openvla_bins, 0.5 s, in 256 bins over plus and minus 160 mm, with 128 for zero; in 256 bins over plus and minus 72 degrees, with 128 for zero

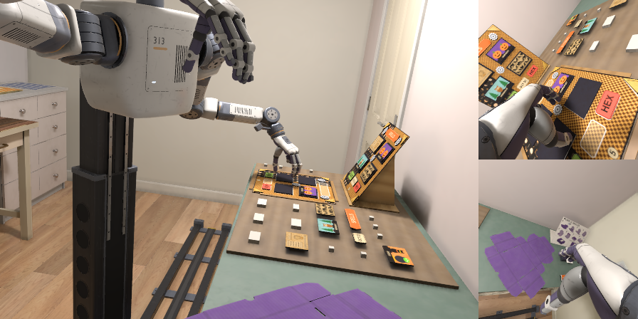R -37 -143 655, -10 96 26, 82 23 -52, 96, tips 15 -12 123, 21 106 124, 4 106 125, -13 107 122, -28 104 102. L 180 45 1627, -8 97 25, -79 -21 58, 69, tips 14 -5 124, 23 -88 125, 6 -89 125, -10 -40 66, -21 -39 59. Base. Camera 517, 10 -96 -26

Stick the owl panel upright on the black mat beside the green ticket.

128 128 128 128 128 128 255 128 128 128 128 128 128 128 128 128 128 128 128 128 128 128 153 155 41 122 196 148 184 128 128 128 128 128 128 128 128 128 128 128 128 128 128 128 128 128 128
